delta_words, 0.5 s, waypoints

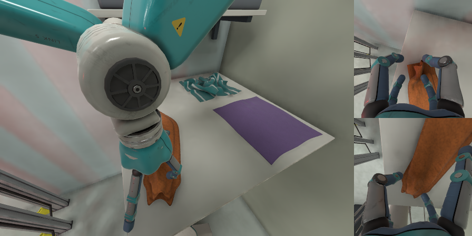R -51 255 115, -1 100 2, 97 1 -26, 58, tips 0 -36 123, 96 0 108, 0 36 123, -93 0 111. L -193 233 384, -33 84 43, 19 -38 90, 55, tips 0 34 123, 34 0 123, 0 -34 123, -34 0 124. Base. Head -6 42. Camera 297, 0 67 74, 100 0 0

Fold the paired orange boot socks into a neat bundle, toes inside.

R left 2 up 3 near 10 tipaway 3 cw 42 tipleft 3 open 1t500499500i500500500m500500500r497500497 L left 37 up 24 near 105 tipnear 14 cw 7 tipright 8i500500500m500500500r500500500 B500500500
